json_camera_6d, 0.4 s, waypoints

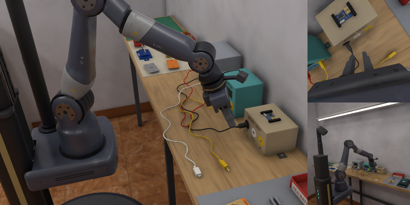R 231 51 1033, 44 78 43, -8 52 -85, 24. Base. Camera 674, -8 -86 -51
{"arm": {"position": [0.231, 0.051, 1.033], "rotation": [0.892, -0.341, -0.296, -0.085, 0.518, -0.851], "gripper": 0.024}, "base": [0.000, 0.000, 0.000]}

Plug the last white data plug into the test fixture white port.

{"arm": {"position": [0.174, 0.083, 0.996], "rotation": [0.728, -0.130, -0.673, -0.552, 0.470, -0.689], "gripper": 0.029}, "base": [0.000, 0.000, 0.000]}
